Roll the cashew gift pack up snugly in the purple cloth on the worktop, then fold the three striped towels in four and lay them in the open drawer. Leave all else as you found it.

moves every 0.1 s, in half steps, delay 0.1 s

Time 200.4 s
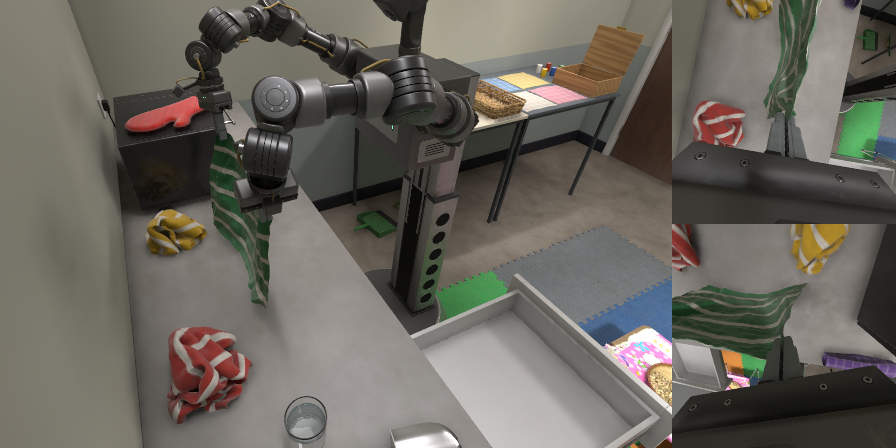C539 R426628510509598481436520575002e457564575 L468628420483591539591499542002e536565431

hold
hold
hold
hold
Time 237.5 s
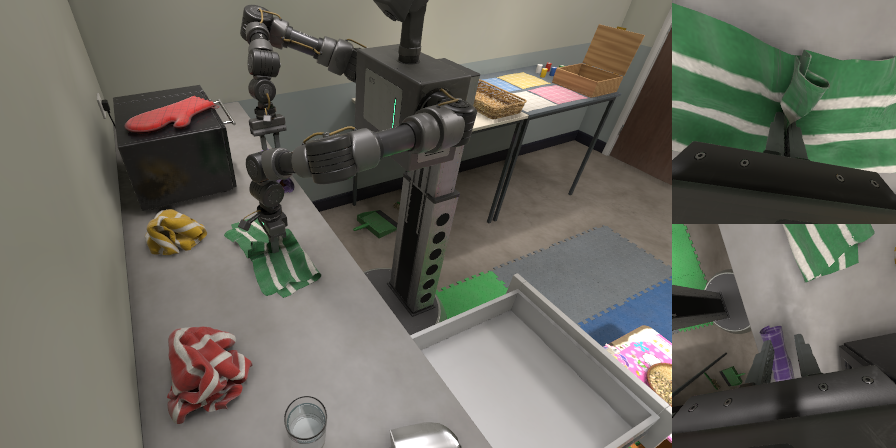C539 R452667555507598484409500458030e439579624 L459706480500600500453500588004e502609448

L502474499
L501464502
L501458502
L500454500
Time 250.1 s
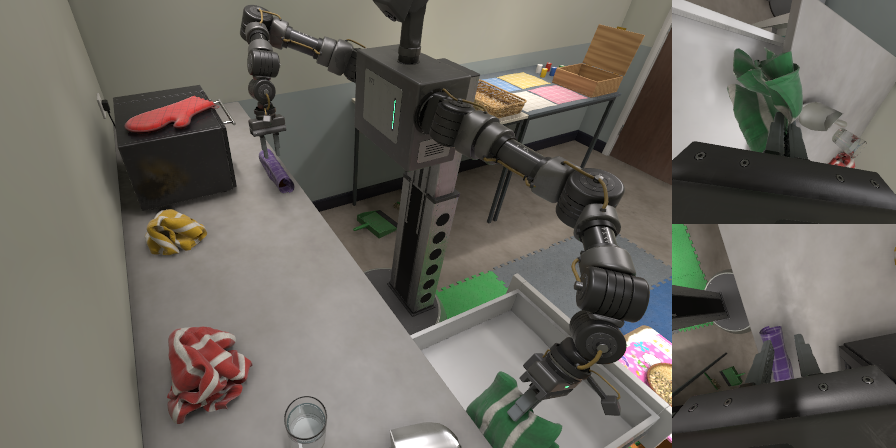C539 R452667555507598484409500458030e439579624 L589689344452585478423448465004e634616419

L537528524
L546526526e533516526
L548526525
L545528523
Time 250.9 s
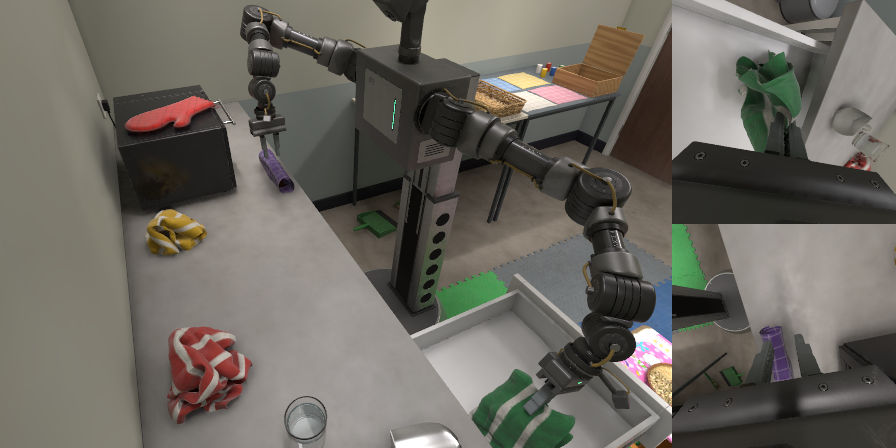C539 R452667555507598484409500458030e439579624 L604701353452585478423447465004e644621428

L538540519
L537538517
L537538517
L537540517
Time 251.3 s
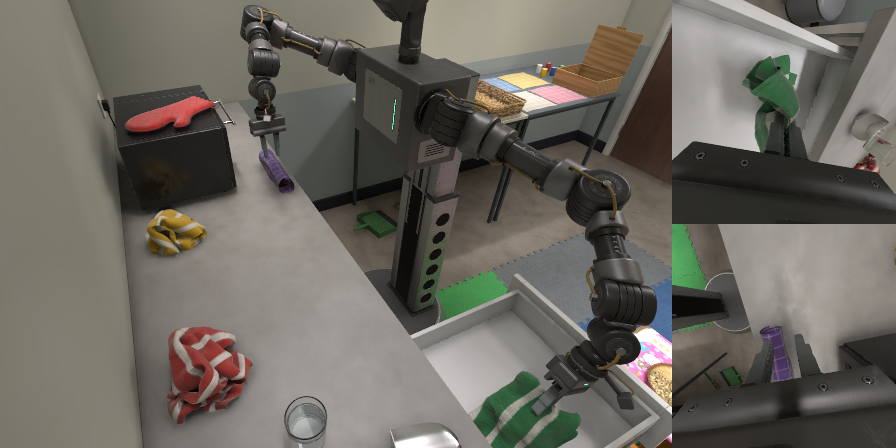C539 R452667555507598484409500458030e439579624 L612709356452585478423447465004e646624430

L537544517501498497500
L533544517
L532546515501500497500
L531546514
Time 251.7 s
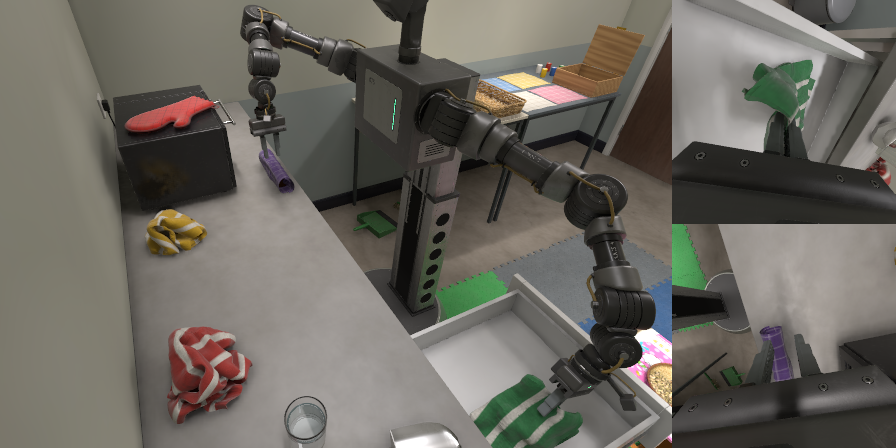C539 R452667555507598484409500458030e439579624 L619718360453585478422448464004e647627432

L532548515501500497500
L532546515e493534504
L531544514501500497500e486546503
L528540511501500497500e479552502
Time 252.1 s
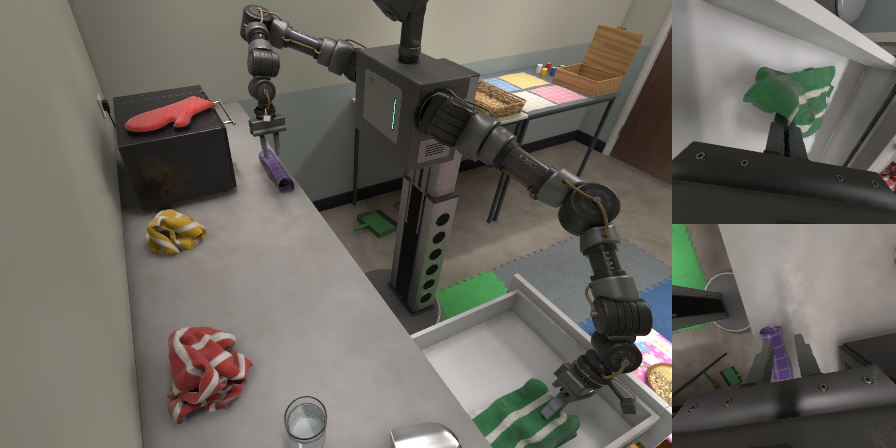C539 R452667555507598484409500458030e439579624 L626728363454586479422449464004e646633432

L522534509e472550494
L517526507e468542489
L511518508e470532488
L505510506e480520492
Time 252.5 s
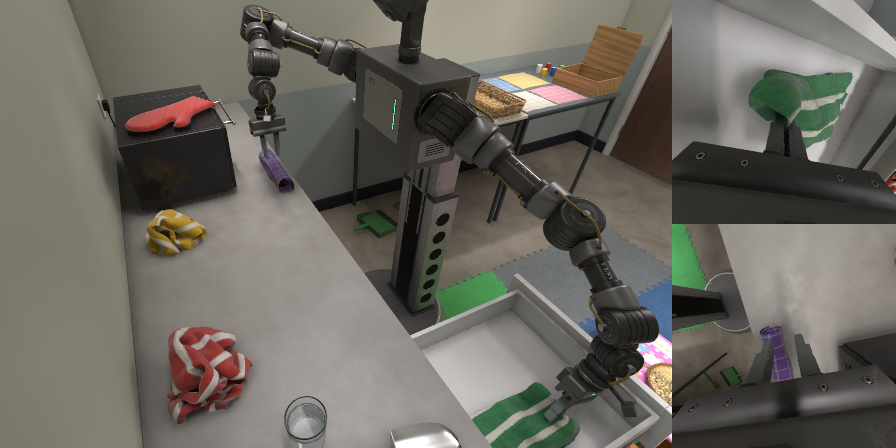C539 R452667555507598484409500458030e439579624 L630733364455586479421450464004e641642432

hold
hold
hold
hold
hold
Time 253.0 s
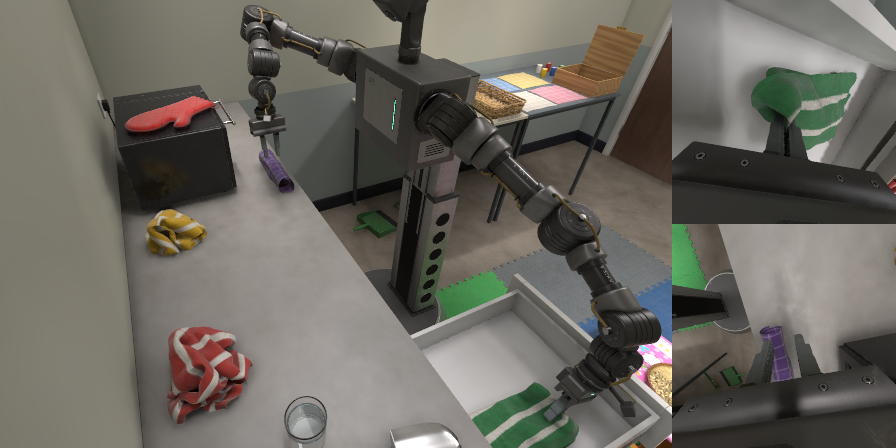C539 R452667555507598484409500458030e439579624 L630735365455587479421450464004e639645431

L503500501502500499537
L506500504
L506500504500500500500
L509500505
L509500505
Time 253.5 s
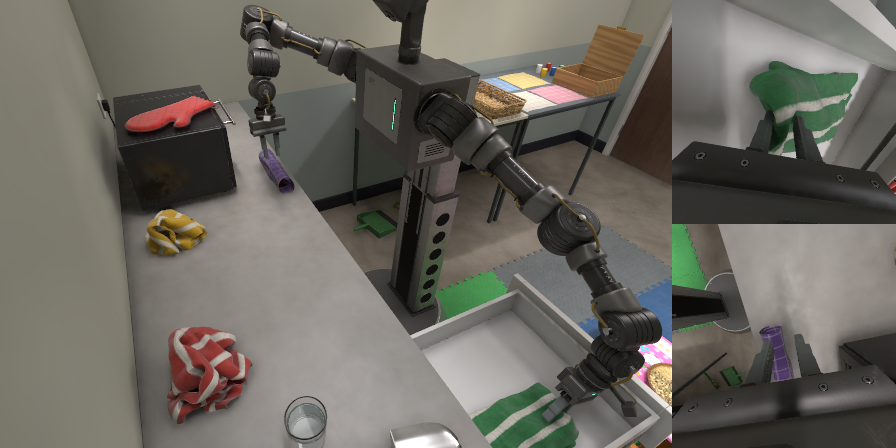C539 R452667555507598484409500458030e439579624 L631735365455587479421451464035e639645430

L509498505
L509494505501500497500
L514490506502500495500
L521484510505500491500
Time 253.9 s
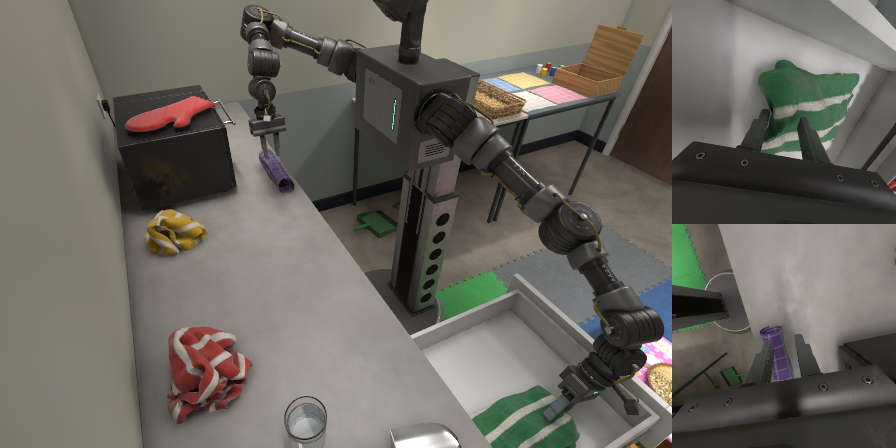C539 R452667555507598484409500458030e439579624 L633734366455587479421451464041e640644431

L527480514505500488500
L530472516506500486500
L534464519509500482500
L525454514509500482500
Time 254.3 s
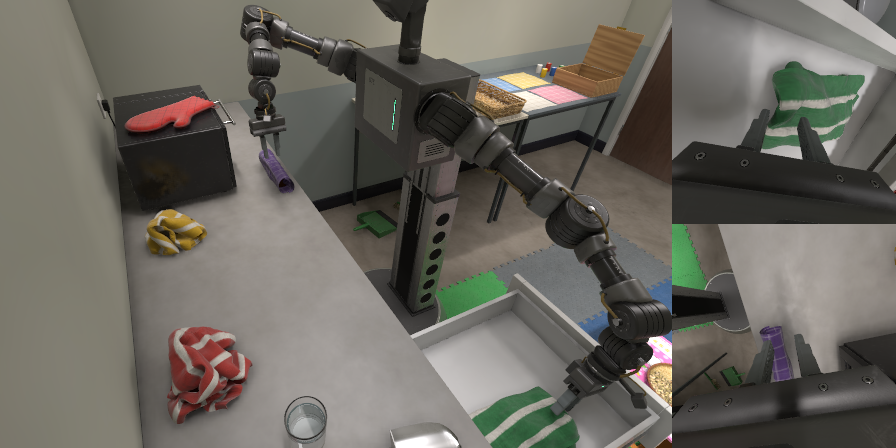C539 R452667555507598484409500458030e439579624 L638731368462591482417458462041e644641433

L512448510507500483500
L502444508506500486500
L497444508505500487500
L484450508505500491500
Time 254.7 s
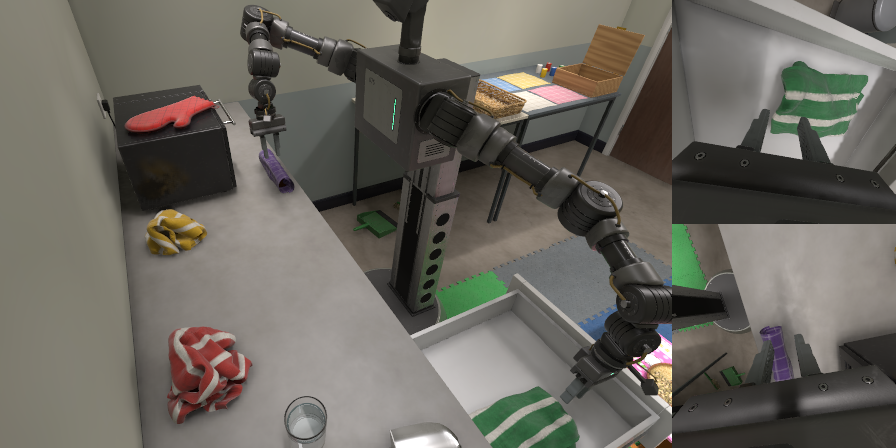C539 R452667555507598484409500458030e439579624 L641722370472595487414469460041e650633436

L472456507e514468506
L462458505e513464505
L460460504e511466504
L458462505e509466505
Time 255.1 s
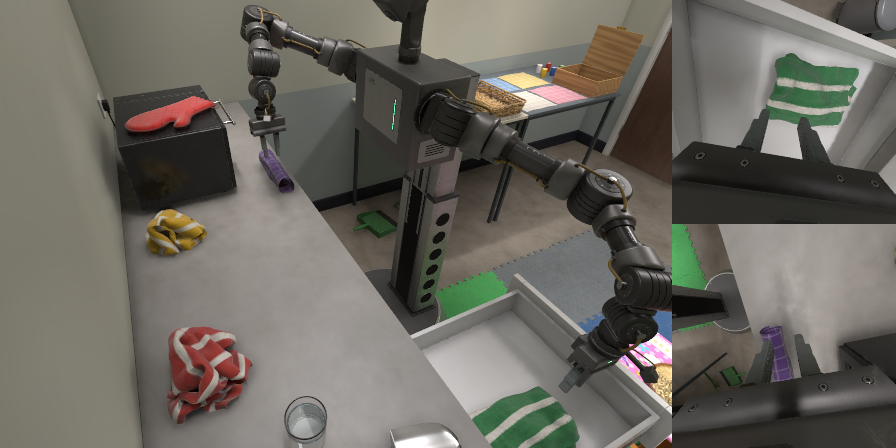C539 R452667555507598484409500458030e439579624 L637711372477597489412475459041e653626438

L458462505
L461462506
L460460504e502472499
L464466504e501472497
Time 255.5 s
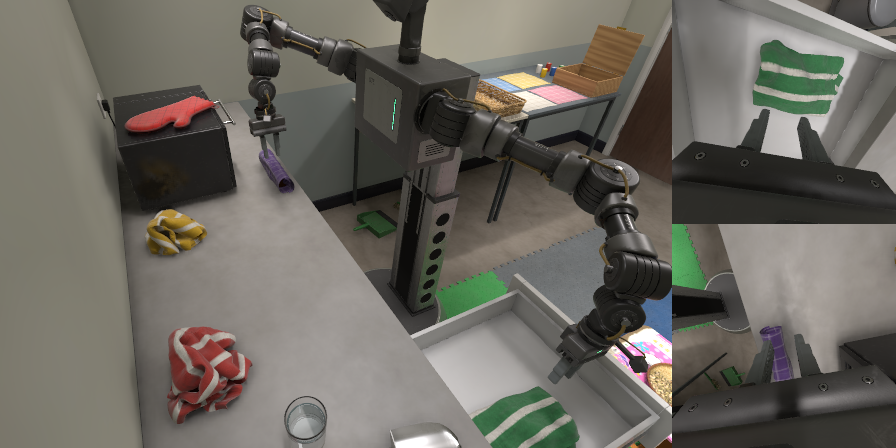C539 R452667555507598484409500458030e439579624 L628704373477597489412475459041e654621438

L470472503e499472494
L479478502500500500500e499480498
L484484503e500482500
L490492503e500488496
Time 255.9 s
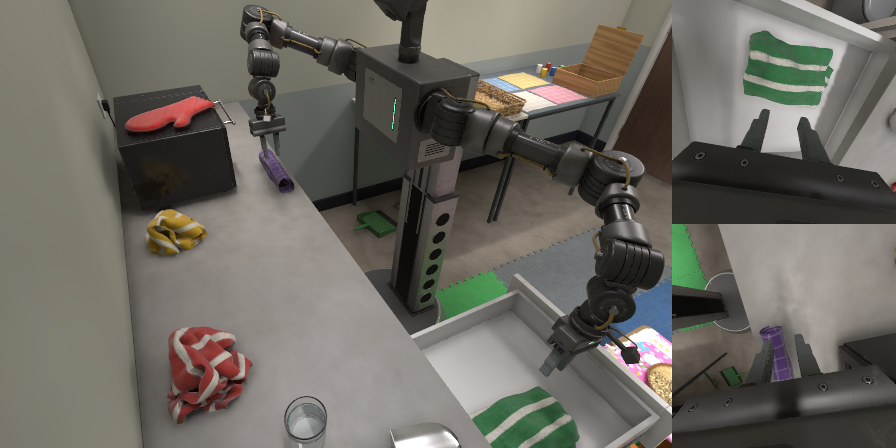C539 R452667555507598484409500458030e439579624 L622698373477597489412475459041e655616438

hold
hold
hold
hold
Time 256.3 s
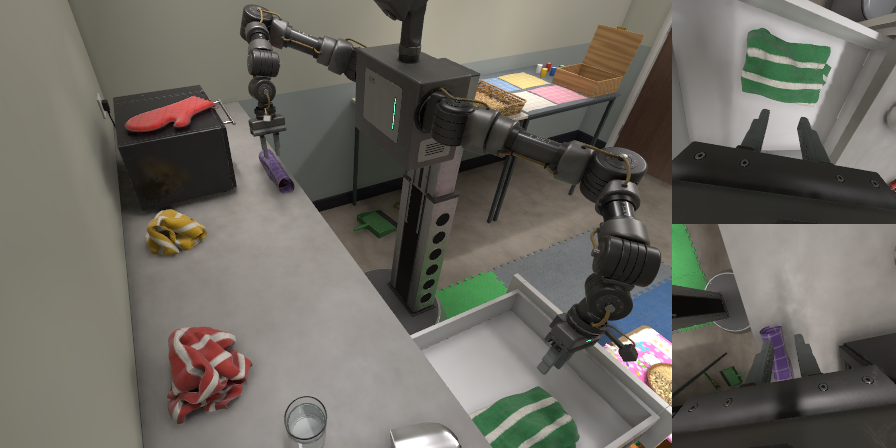C539 R452667555507598484409500458030e438579624 L621697374477597489412475459041e654614438

hold
hold
hold
L502500499
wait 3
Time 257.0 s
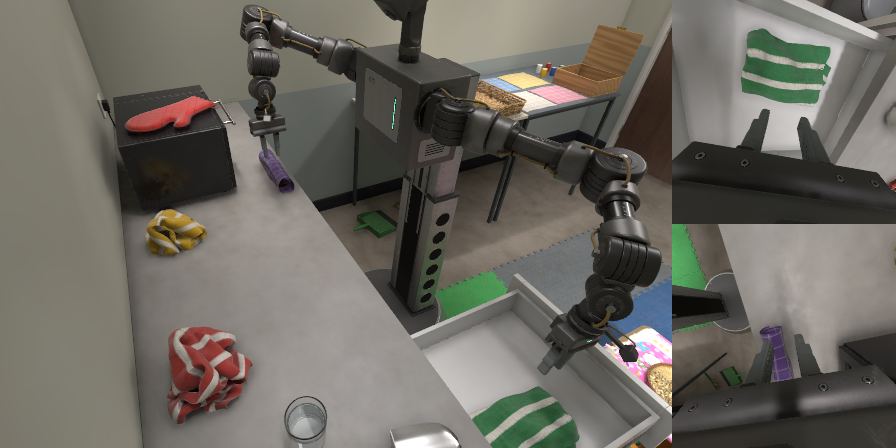C539 R452667555507598484409500458030e438579624 L621697373477597489412475459041e654614438

L504506500500500500536
L508512498501500497500
L513522496
L519530493502500495500
L524538490504500494500
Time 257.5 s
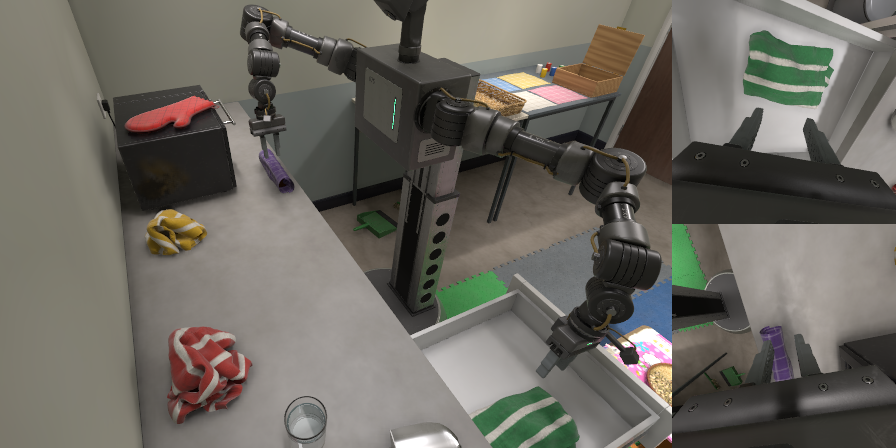C539 R452667555507598484409500458030e438579624 L623699373478597490412476459065e654614437

L528544489504500494500
L528548489504500494500
L530548489503500492500
L528548489501500493500
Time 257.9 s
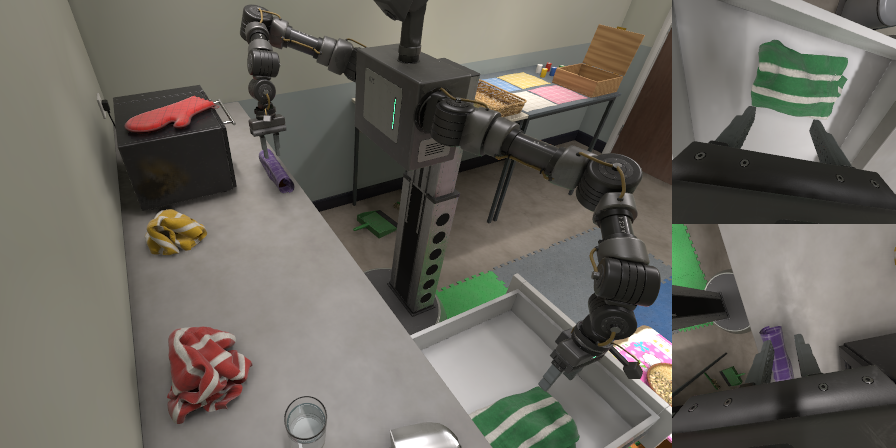C539 R452667555507598484409500458030e438579624 L628708371482598492411481459077e650616433

L529548490501500493500
L525550492502500495500e476524478
L521552492504500494500e469528477
L513554494502500495500
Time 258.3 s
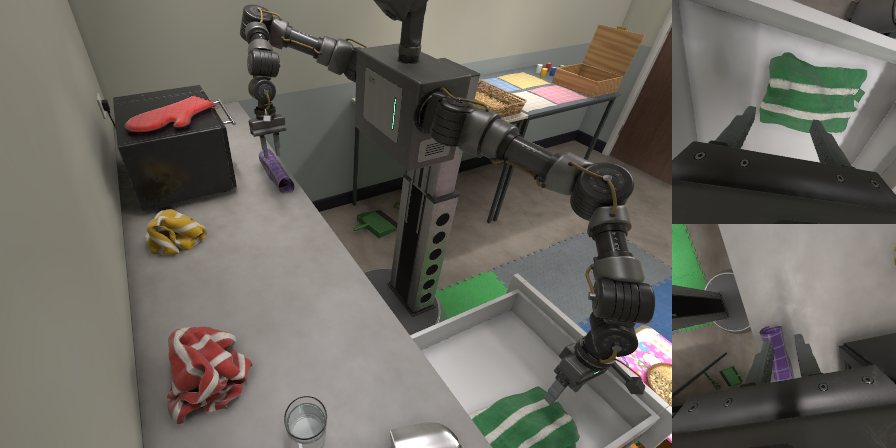C539 R452667555507598484409500458030e438579624 L633718369487599494410485459077e645619428

L510552493500500496500
L512538488496498496500e487548495
L506528495498498496500e491574509
L499528507502500499500e489576510
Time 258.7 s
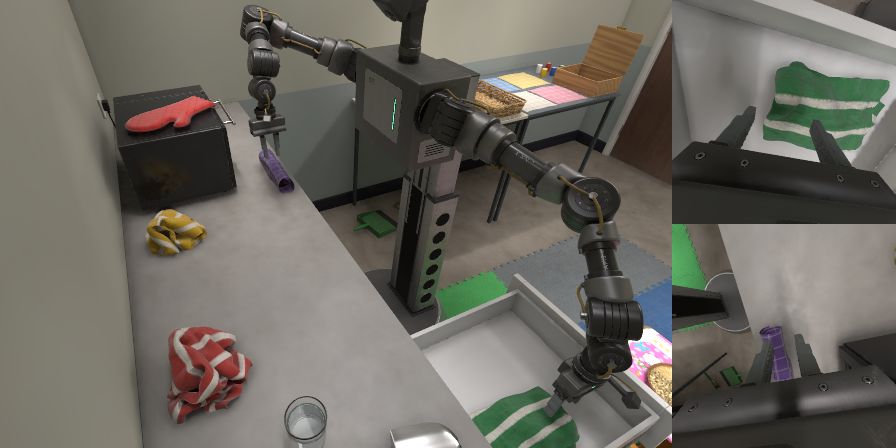C539 R452667555507598484409500458030e439579624 L636727367490599494410488459077e640626425

L494530510e484558503
L497528504e479548497
L499530498502500499500e466544494
L500532500e462544490
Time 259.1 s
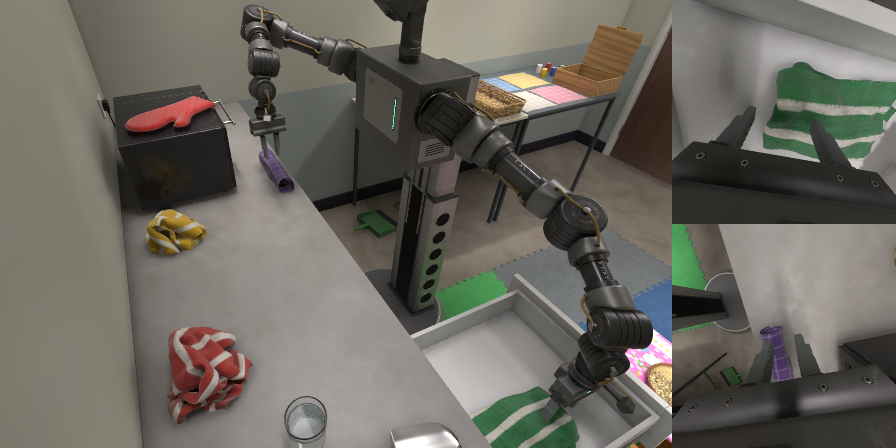C539 R452667555507598484409500458030e439579624 L636733368490599494410489458077e637639427

L500528500e464534491
L501520502502500499500e472520494
L500510500e485508496
Le496504500
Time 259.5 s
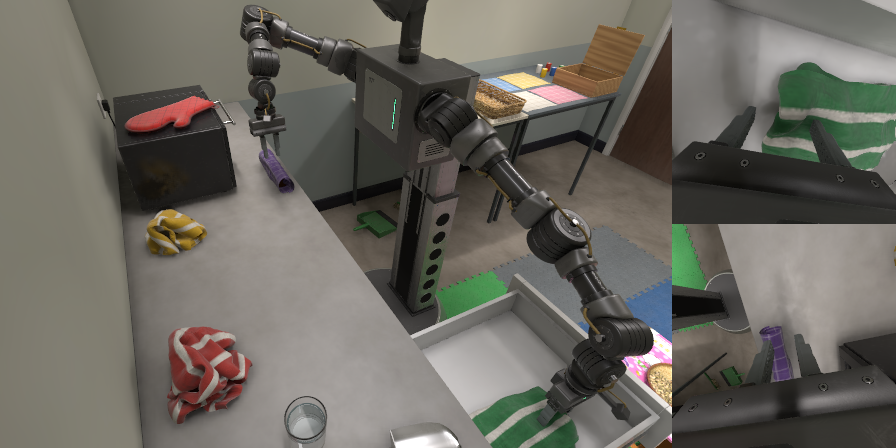C539 R452667555507598484409500458030e439579624 L636739368491599496410490458077e630645425

L500498500
hold
L500500500500500500460
L494502496500500500460
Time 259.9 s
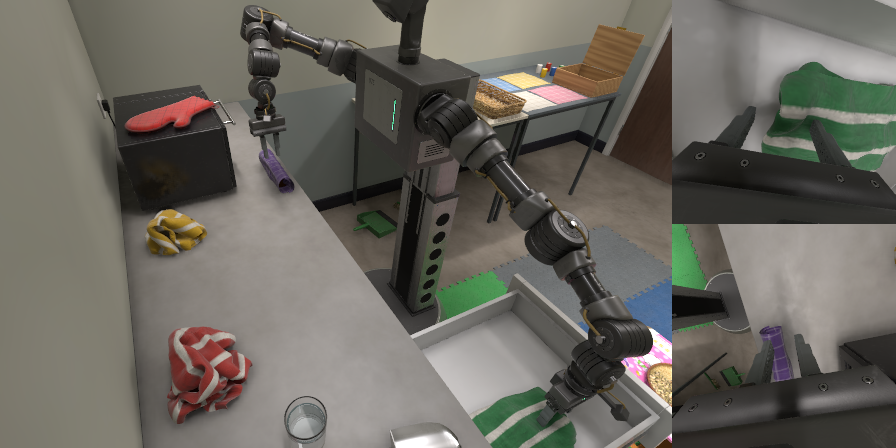C539 R452667555507598484409500458030e439580624 L636739368491600496410490458077e629646424

L486504494500500500460
L478502491500500500460
L476502492500500500490
L477500489500500500490
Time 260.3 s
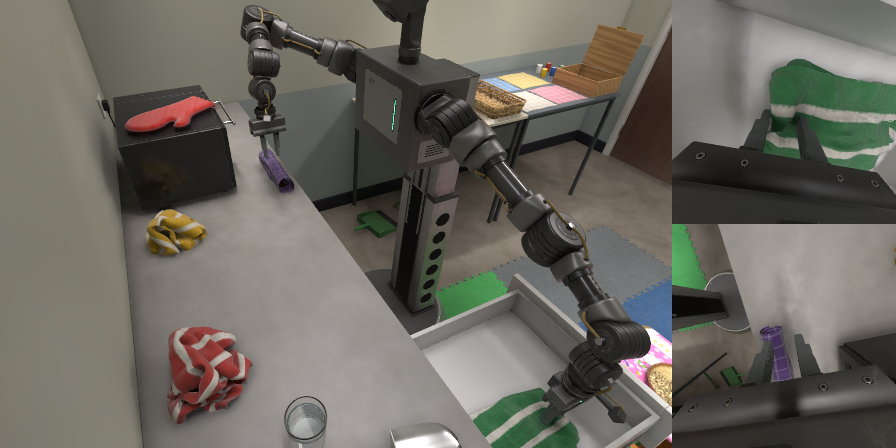C539 R452667555507598484409500458030e439580624 L634739366491599496410490458030e627647423

L478500491500500500491
L482498491500500500490
L488500495500500500494
L494500496500500500494
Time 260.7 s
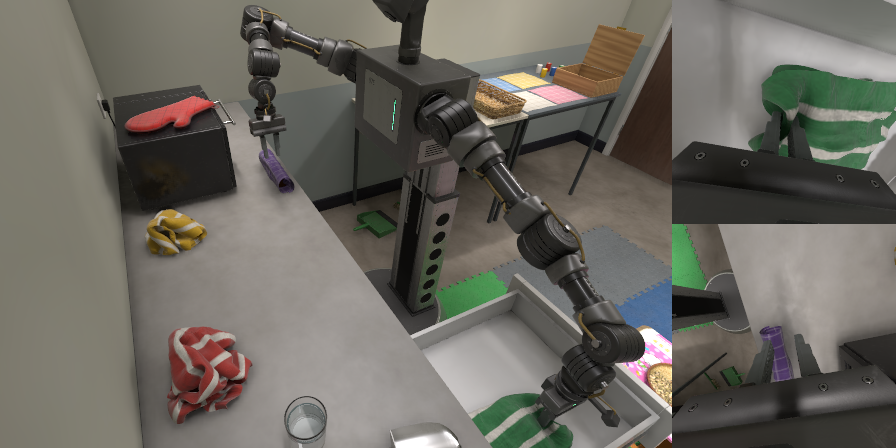C539 R452667555507598484409500458030e439580624 L629739365491600496410490458013e624647422

L497500499500500500494
L500500500500500500495
hold
L500500500
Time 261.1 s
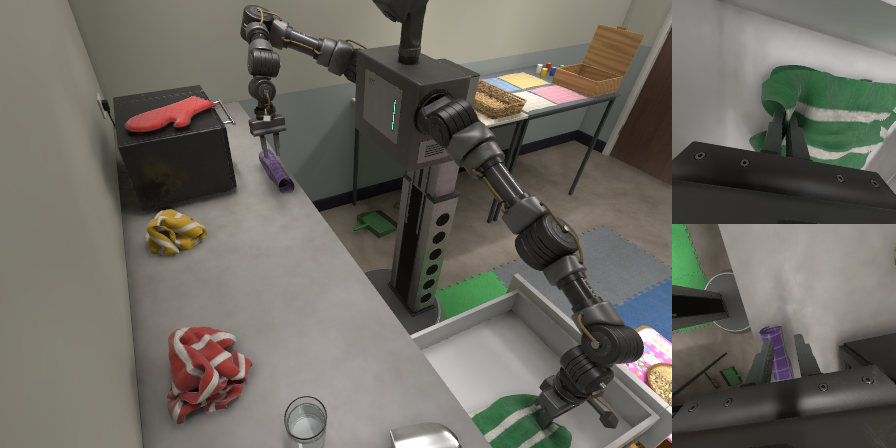C539 R452667555507598484409500458030e439580624 L629739364491600496410490458006e623647421

hold
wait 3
L497494499498500501500
L495484498
L491472495498500505490
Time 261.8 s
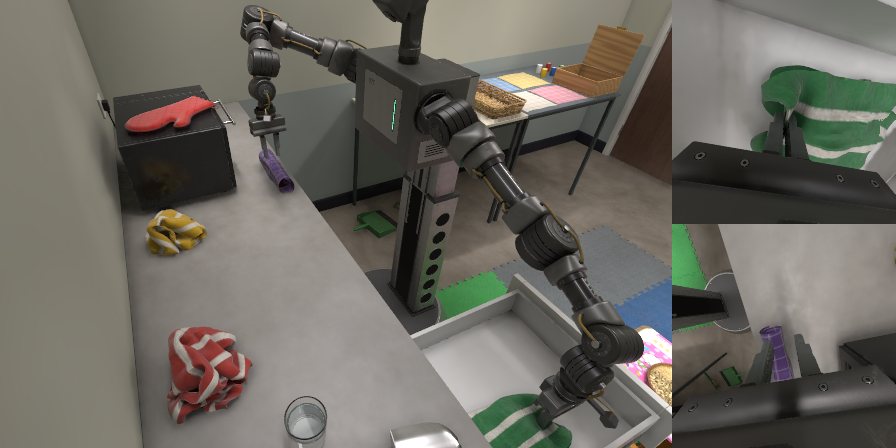C539 R452667555507598484409500458030e439580624 L628739364491599496410490458005e624647422

L488464493497500508500
L483454488495500509500
L476446487494500510500
L471444486495500512500e515492508
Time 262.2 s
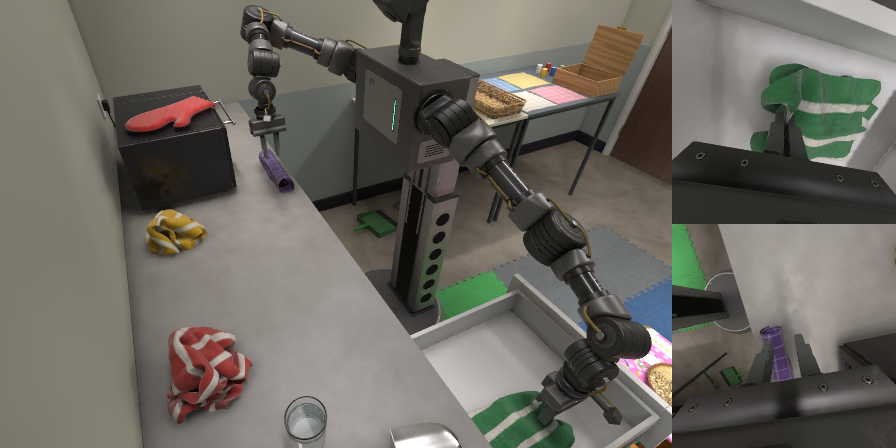C539 R452667555507598484409500458030e439580624 L626732363487599494410485458004e629645424

L466448486495500513500e506492504
L463450483495500513500e507484501
L462450481495500512500e512480501
L461448484493500512500e515480499
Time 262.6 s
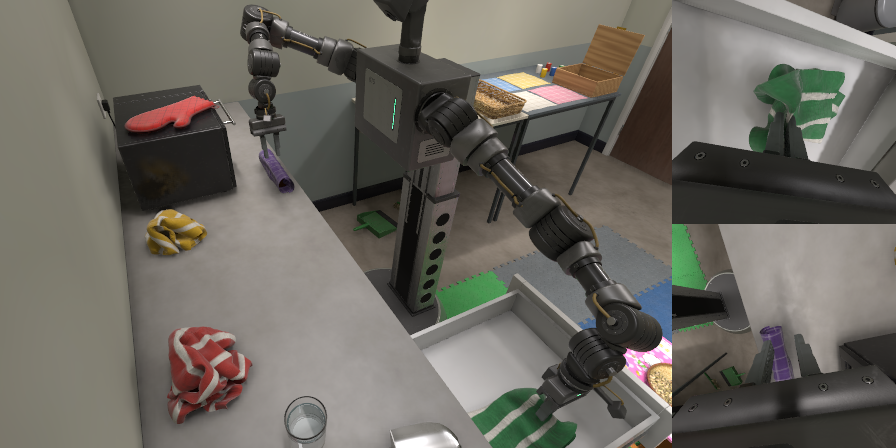C539 R452667555507598484409500458030e439579624 L621723360480597490412478459004e632643425

L462450485494500514500e513480498
L463450483495500513500e508474498
L462450481495500513500e504476496
L460450482495500512500e506474495
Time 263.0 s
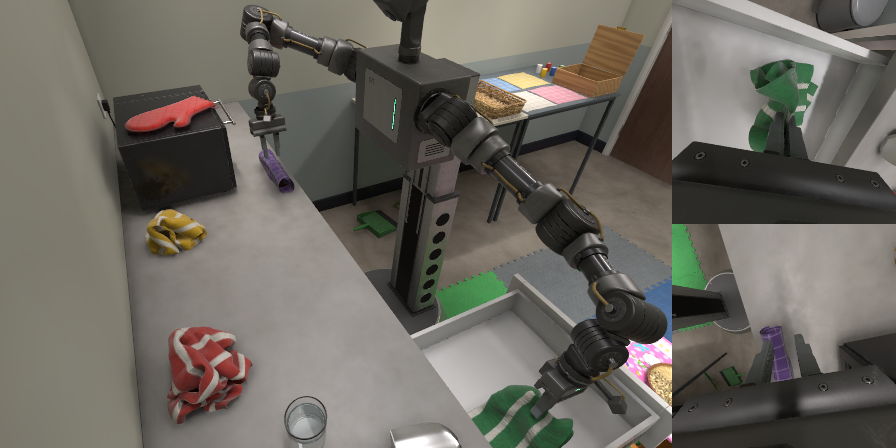C539 R452667555507598484409500458030e439579624 L612712356471595486414468460004e634639425

L461452484495500509500e504474496
L460452482495500509500e502468490
L459452480495500509500e499466489
L460452482495500509500e499468489
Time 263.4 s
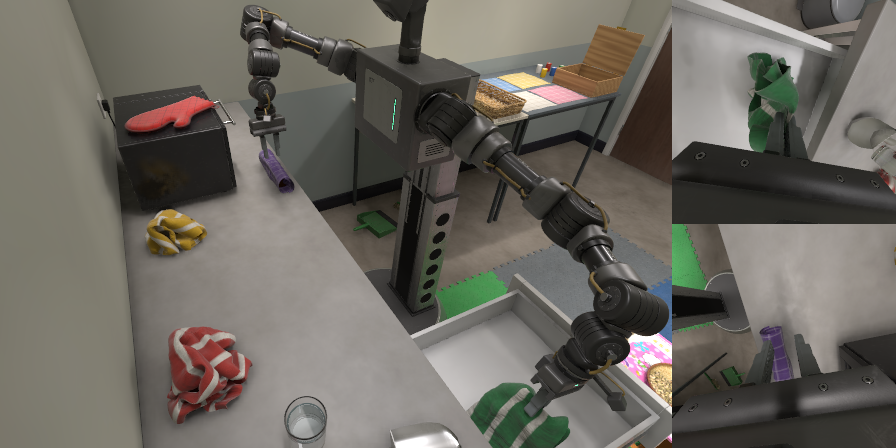C539 R452667555507598484409500458030e439579624 L605703353465592484416462461004e635633423

L460452482495500509500e497472490
L460454482497500508500e493468490
L460454482497500508500e491470491
L463458485497500508500e492472488
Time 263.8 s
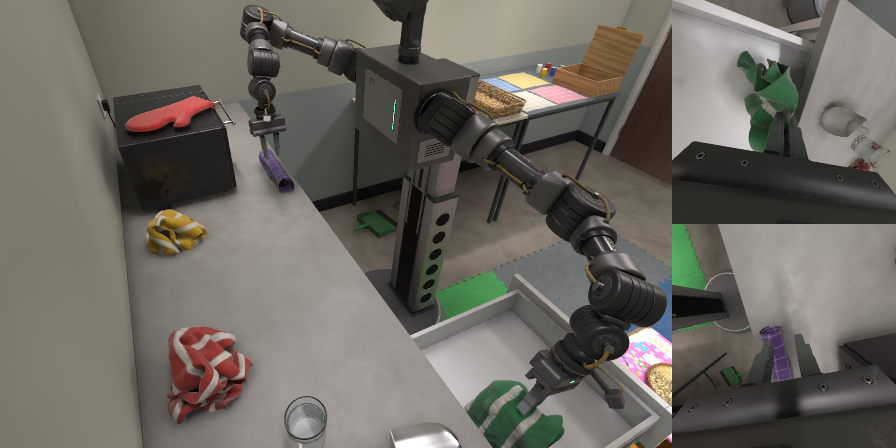C539 R452667555507598484409500458030e439579624 L597694349460590481419456462004e634627421

L470464488496500506500e497478495
L479474490e496482496
L485482492497500504500e497488495
L491490495
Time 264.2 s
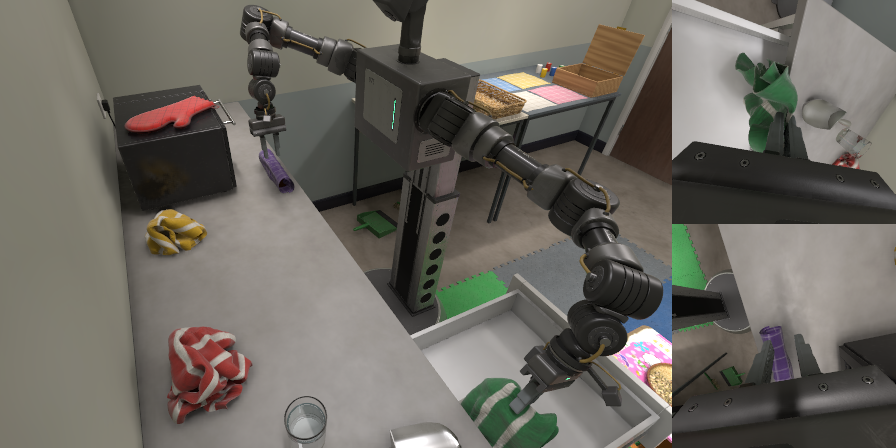C539 R452667555507598484409500458030e439579624 L590686346456588479421452463004e633622420

hold
hold
hold
hold
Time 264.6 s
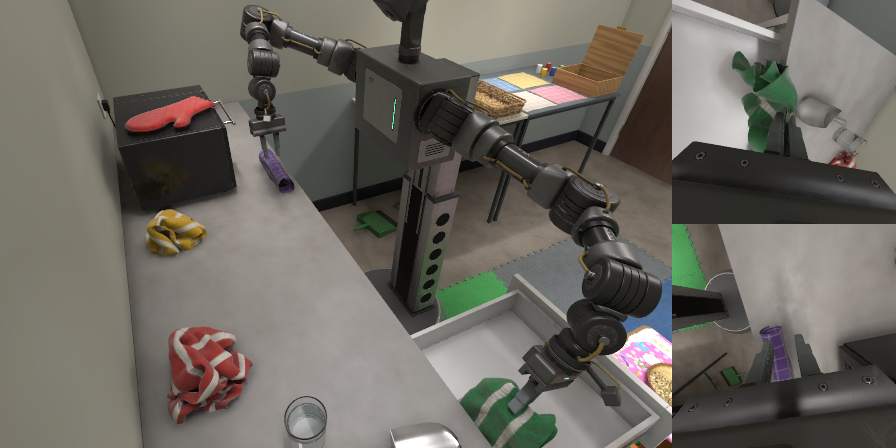C539 R452667555507598484409500458030e439579624 L588684345455587479421451464004e633621419

hold
hold
hold
hold
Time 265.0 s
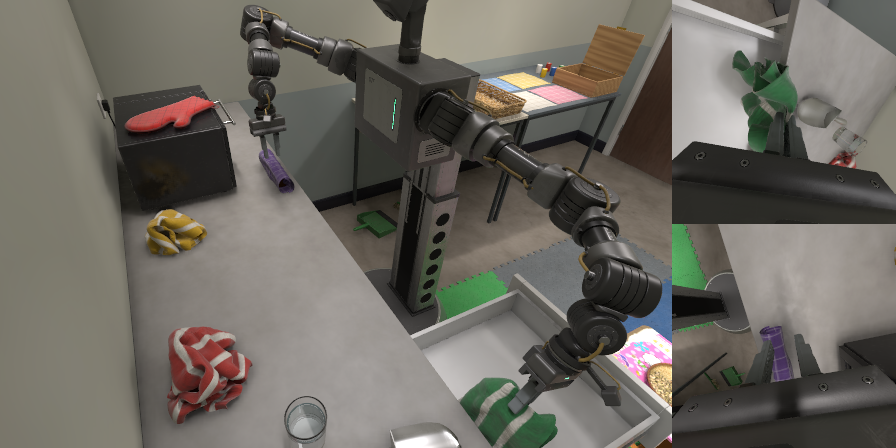C539 R452667555507598484409500458030e439579624 L589684345455587479421451464004e633621419

hold
hold
hold
hold
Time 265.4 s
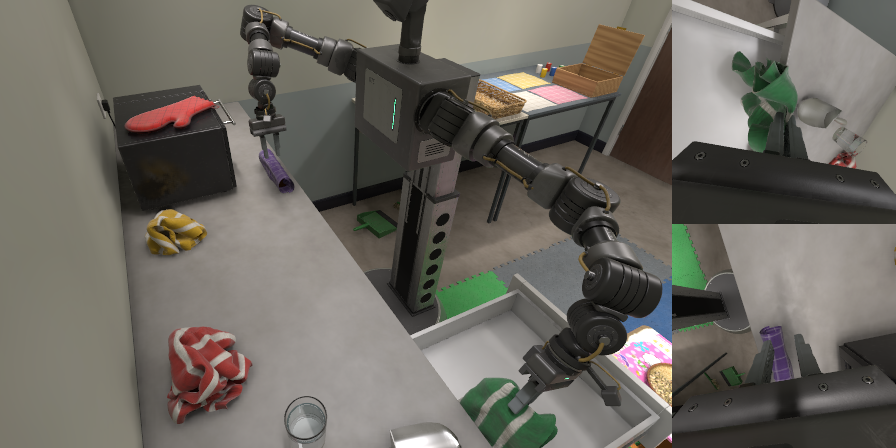C539 R452667555507598484409500458030e439579624 L589684345455587479421451464004e633621419

hold
hold
hold
hold
hold
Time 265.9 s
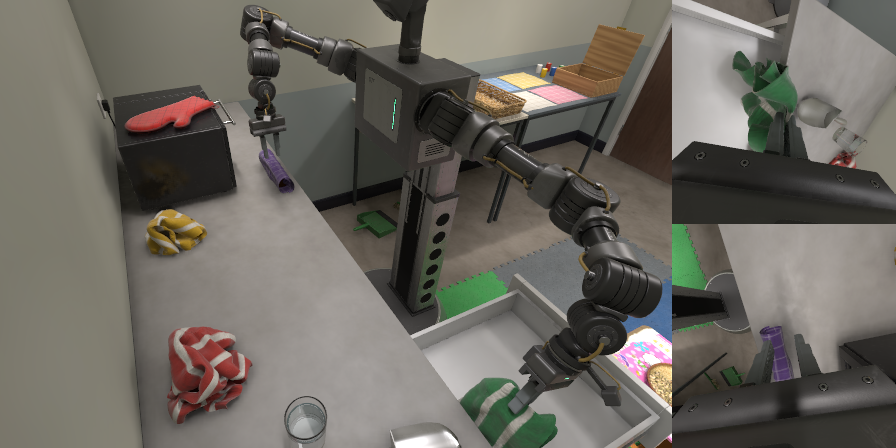C539 R452667555507598484409500458030e439579624 L589684345455587479421451464004e633621419

hold
hold
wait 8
Le504488500
Le507478501
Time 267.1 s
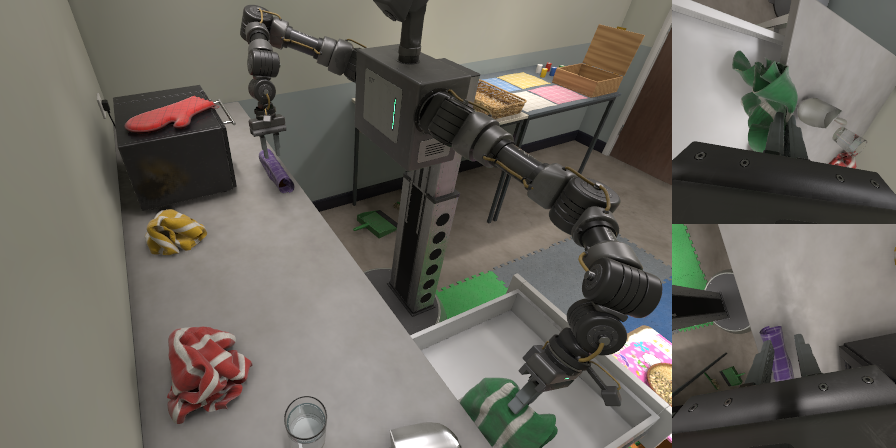C539 R452667555507598484409500458030e439579624 L589684345455587479421451464004e633621419

L501498502e508476503
Le507478501
Le506476504
Le505474502
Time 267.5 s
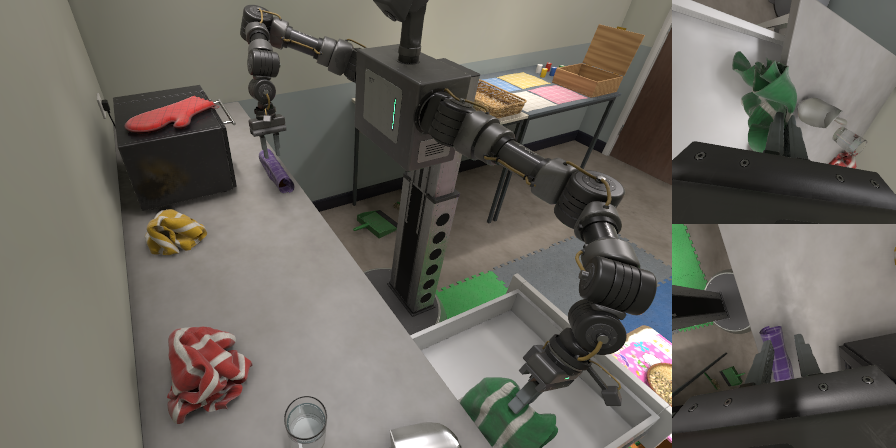C539 R452667555507598484409500458030e439579624 L589684345455587479421451463004e634617420

Le504476503
Le504474500
Le503476501
Le503476501
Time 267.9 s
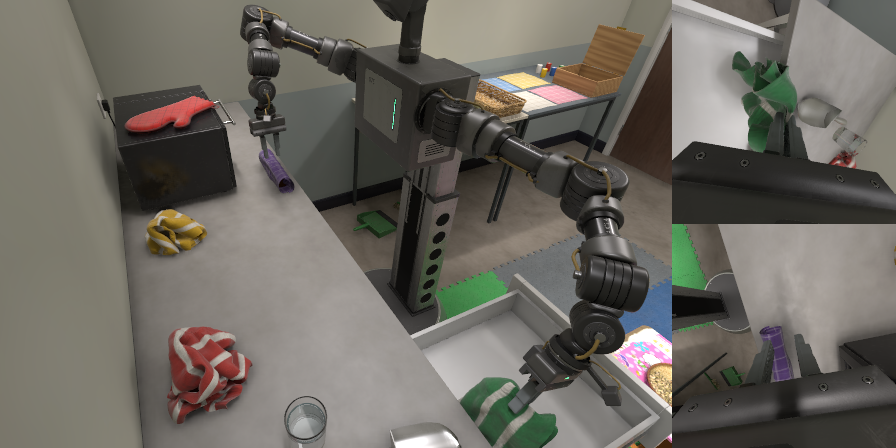C539 R452667555507598484409500458030e439579624 L589684345455587479421451464004e634612420

Le503476501
Le496476502
L502498499e500474500
Le496474500
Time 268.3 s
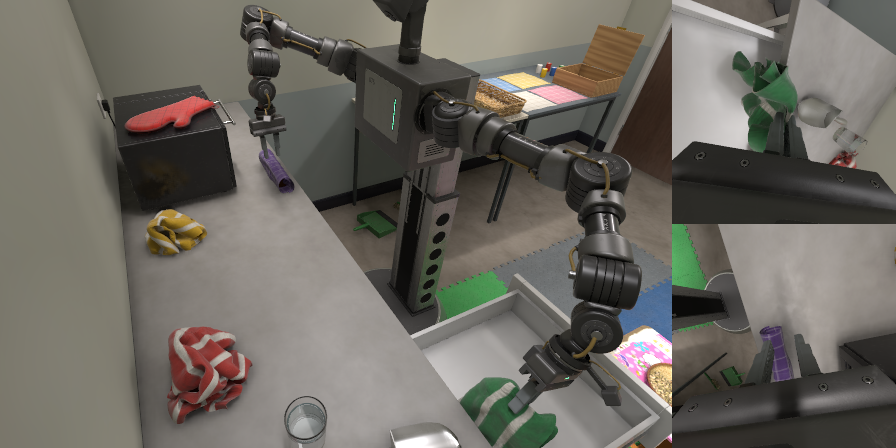C539 R452667555507598484409500458030e439579624 L589684345455587479421451464004e634607420

Le496474500
Le493472499
hold
Le493476499
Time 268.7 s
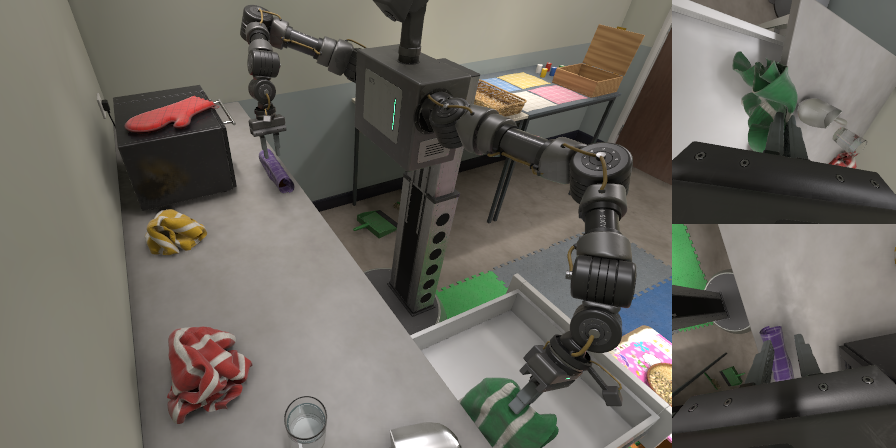C539 R452667555507598484409500458030e439579624 L589684345455587479421451464004e633601420

Le490474498
Le487472497
Le487474497
L500498500e487476497
